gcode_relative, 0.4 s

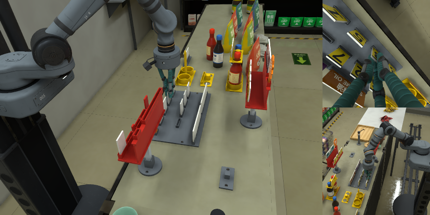R 492 290 57, -1 0 -100, -100 -1 1, 8. Base. Camera 763 -552 649, -28 75 -60, 95 29 -9

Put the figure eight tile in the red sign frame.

G91 G1 X-16.3 Y-16.4 Z44.6 A0.0 B0.0 C0.0 S0.4
